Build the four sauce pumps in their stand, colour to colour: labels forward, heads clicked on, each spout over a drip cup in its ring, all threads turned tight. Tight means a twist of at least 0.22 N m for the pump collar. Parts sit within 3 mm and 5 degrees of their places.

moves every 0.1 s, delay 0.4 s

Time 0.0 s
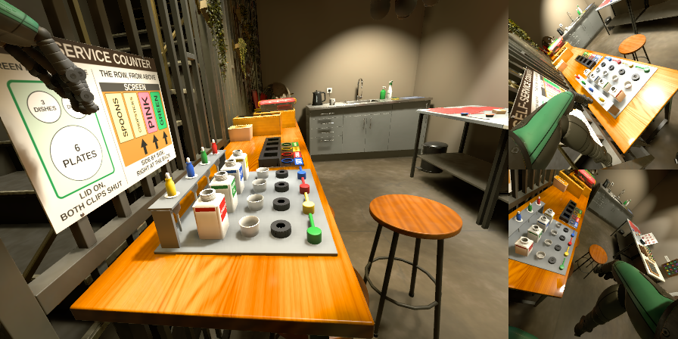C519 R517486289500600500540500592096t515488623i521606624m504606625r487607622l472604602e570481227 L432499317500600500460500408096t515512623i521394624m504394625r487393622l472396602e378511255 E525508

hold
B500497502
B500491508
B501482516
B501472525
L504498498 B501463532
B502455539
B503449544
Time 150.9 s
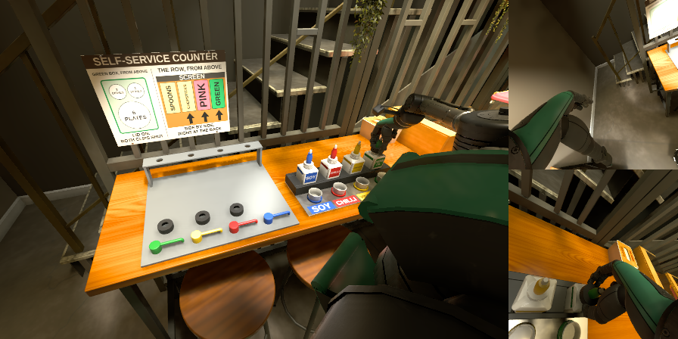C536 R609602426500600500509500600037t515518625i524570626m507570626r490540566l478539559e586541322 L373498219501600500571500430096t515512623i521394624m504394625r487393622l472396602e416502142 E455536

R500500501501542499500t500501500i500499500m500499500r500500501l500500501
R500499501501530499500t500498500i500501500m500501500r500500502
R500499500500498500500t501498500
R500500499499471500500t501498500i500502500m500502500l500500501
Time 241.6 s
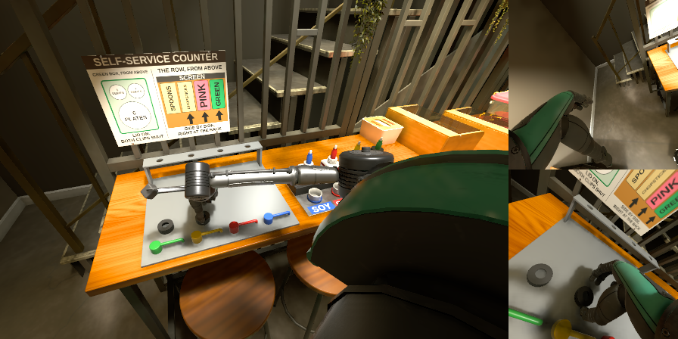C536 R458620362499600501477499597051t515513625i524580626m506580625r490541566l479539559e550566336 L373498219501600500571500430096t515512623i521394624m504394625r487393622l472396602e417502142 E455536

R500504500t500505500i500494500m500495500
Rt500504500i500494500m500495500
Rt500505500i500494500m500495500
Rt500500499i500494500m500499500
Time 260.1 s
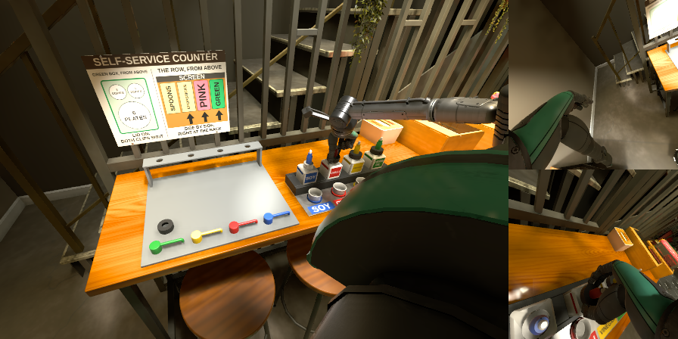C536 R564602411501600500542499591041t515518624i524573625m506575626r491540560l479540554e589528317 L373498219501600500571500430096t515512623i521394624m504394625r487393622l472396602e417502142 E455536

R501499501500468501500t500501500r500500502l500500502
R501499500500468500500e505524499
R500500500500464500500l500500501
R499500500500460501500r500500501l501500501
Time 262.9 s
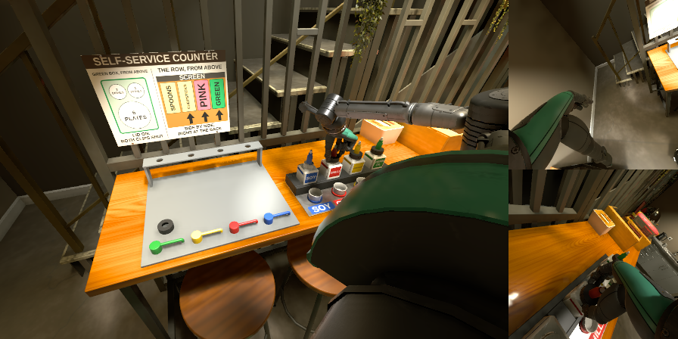C536 R564603411500600501575499566038t514519624i524571626m507574625r491540560l479540554e586533322 L373498219501600500571500430096t515512623i521394624m504394625r487393622l472396602e417502141 E455536

R499500501500463501500r499501503
R500500501500465501500t500501500r500500502
R502499501500467501500r500500502l500500502
R502499501500468501500r500500502e506523497
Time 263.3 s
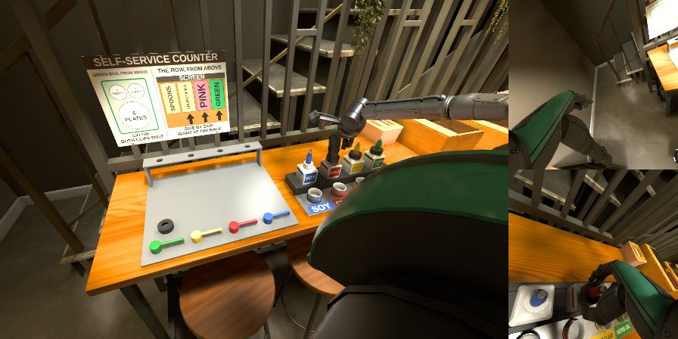C536 R563602411500600500518500598048t515515624i524578626m507578626r491540562l479539556e591524314 L373498219500600500571500430096t515512623i521394624m504394625r487393622l472396602e417502142 E455536

R501500500500466500500e504530501
R499500500500462500500
R499500500500458500500t500502500i500498500m500498500
R498500500500459500500t500505500i500494500m500494500
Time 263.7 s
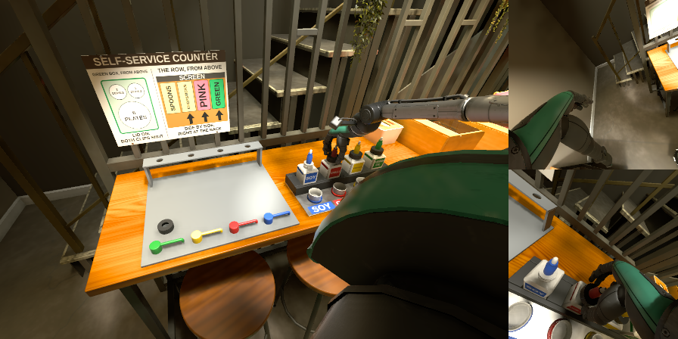C536 R564602411500600500468500595047t515516624i524578626m507578626r490540565l479539559e593525312 L373498219501600500571500430096t515512623i521394624m504394625r487393622l472396602e417502142 E455536

R498499500500463501500t500505500
R499499500500475501500t500505500i500494500m500494500
Rt500499500i500494500m500494500
Ri500494500m500500499
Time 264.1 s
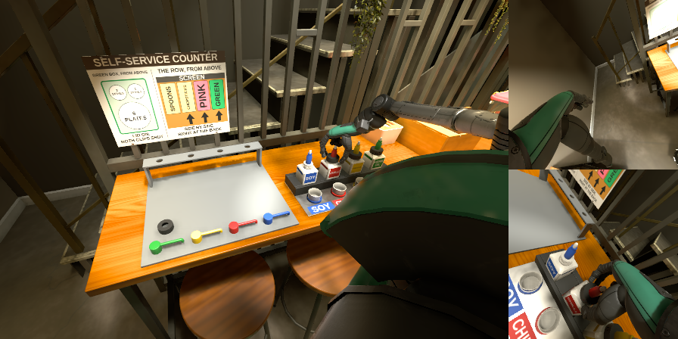C536 R564603411500600500422500563045t515517624i524577626m507577626r490541566l478540559e591536316 L373498219500600500571500430096t515512623i521394624m504394625r487393622l472396602e416502142 E455536

Ri500493500
Rt499502499i499498499m500498499
Rt500509499i499497499m500495500r500500499
Rt500511498m500494499r500500497l501500497
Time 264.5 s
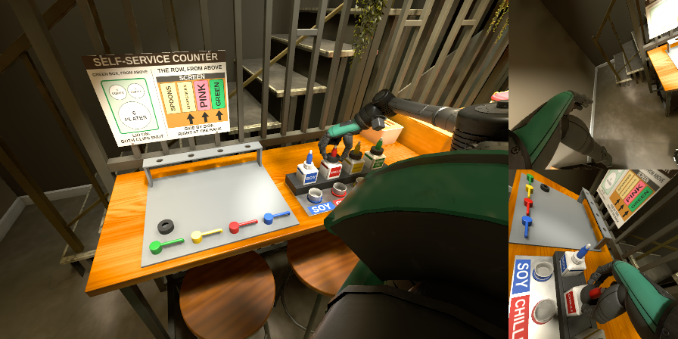C536 R563602411499600500407499538037t516518625i524569626m507571626r490541566l478540559e585539323 L373498219501600500571500430096t515512623i521394624m504394625r487393622l472396602e417502142 E455536

R501500501t500509499
Rt500510499i499495499r500500497
Rt500511498i499494498m499494498r500500497l500500498
Rl500500498
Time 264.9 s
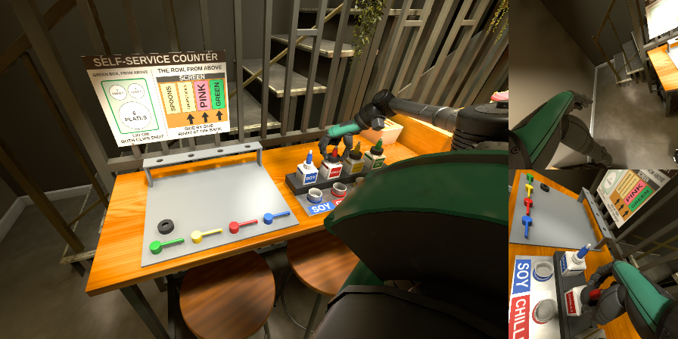C536 R563602411499600500408499538035t515518624i524567626m507570625r490541565l479540559e585539323 L373498219501600500571500430096t515512623i521394624m504394625r487393622l472396602e417502142 E455536

Rt501511498r500500497l500501498
R501500500500505499500t501512498l501501498
R501500500500519499500r500501497l500501498
R501501500500531500500l500501498
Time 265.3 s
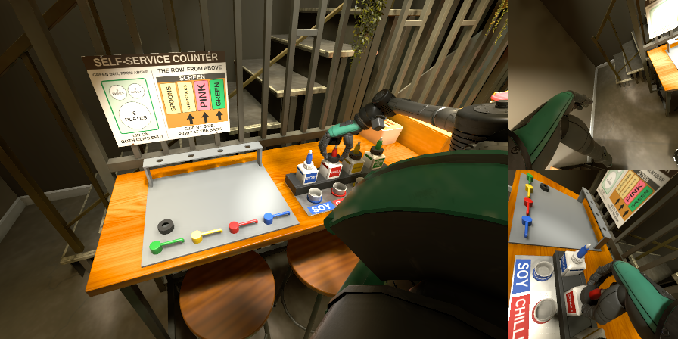C536 R563602411499600500407499538034t515519624i524567625m506570625r490540561l479540556e584539324 L373498219501600500571500430096t515512623i521394624m504394625r487393622l472396602e417502142 E455536

R501501500500537500500t501514498i499494499m500493498r500501498l500501498
R501501500501539499500t501515497i499493498
R501501500501539499500r499501499
R500500500501536500500m500492498
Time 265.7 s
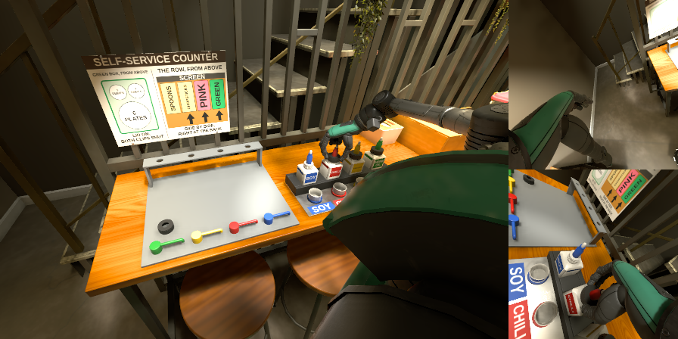C536 R564602411500600500416500554034t515519624i524567625m506570625r490541558l479541553e588538321 L373498219501600500571500430096t515512623i521394624m504394625r487393622l472396602e417502142 E455536

R500500500500533501500i499493499r500501499
R500501500500533501500
R500501500500535500500
R500501500500537499500
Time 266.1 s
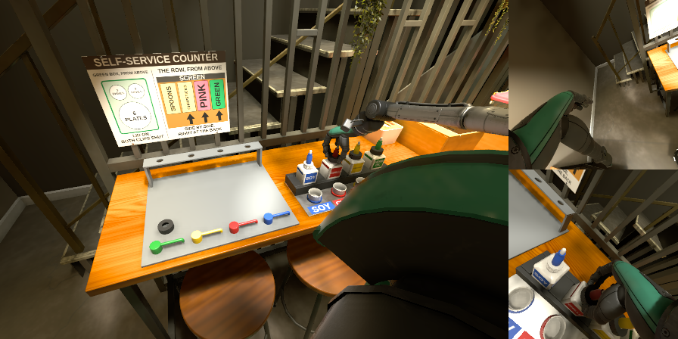C536 R564603411501600501458500591034t515519624i524567625m506570625r490542557l478542551e594531312 L373498219501600500571500430096t515512623i521394624m504394625r487393622l472396602e417502142 E455536

R500500501501540499500
R501500501501547500500
R501500501501551500500t501510498i500495498m500494498
R501500500500546500500t500503500i500498500m500498500
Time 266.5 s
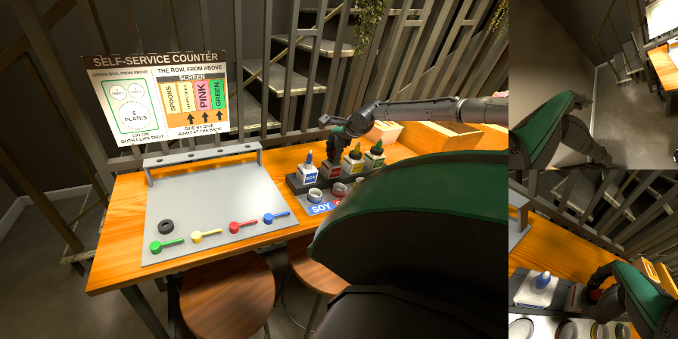C536 R564603411500600500506500600034t515520624i524567626m507570625r490542556l478542551e593525312 L373498219500600500571500430096t515512623i521394624m504394625r487393622l472396602e417502142 E455536

R500500500500533500500t500499500i500501500m500501500
R500500500500505500500t500499500i499502500m500502500
R500500500499477500500t500499500i500503500m500502500
R500500498499457500500t500498500i500503500m500502500
